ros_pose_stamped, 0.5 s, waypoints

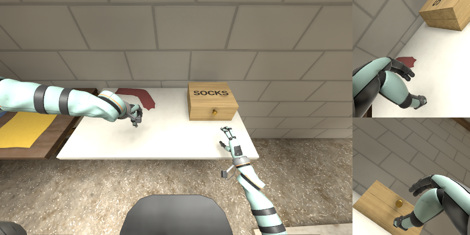R 410 -220 943, 85 26 -45, 47 0 88, 60, tips 13 3 104, 18 76 106, 3 76 105. L 451 174 1014, 0 0 -100, -100 9 0, 45, tips 13 -11 104, 17 -68 105, 3 -69 105. Base. Head 0 45. Camera 109 0 1426, 66 0 -76, 0 -100 0
right_pose: {position: {x: 0.4097, y: -0.2201, z: 0.9426}, orientation: {x: 0.555, y: 0.647, z: 0.440, w: 0.282}}
right_gripper: {position: 0.0600}
right_thumb: {thumb_x: 0.0128, thumb_y: 0.0030, thumb_z: 0.1042}
right_index: {index_x: 0.0179, index_y: 0.0757, index_z: 0.1055}
right_middle: {middle_x: 0.0034, middle_y: 0.0756, middle_z: 0.1050}
left_pose: {position: {x: 0.4509, y: 0.1739, z: 1.0137}, orientation: {x: -0.674, y: 0.739, z: -0.001, w: 0.000}}
left_gripper: {position: 0.0452}
left_thumb: {thumb_x: 0.0128, thumb_y: -0.0105, thumb_z: 0.1043}
left_index: {index_x: 0.0175, index_y: -0.0680, index_z: 0.1050}
left_middle: {middle_x: 0.0034, middle_y: -0.0687, middle_z: 0.1054}
base: {forward: 0.0000, left: 0.0000, turn_left: 0.000}
head: {pan: 0.000, tilt: 0.786}

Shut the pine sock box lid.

finished: true
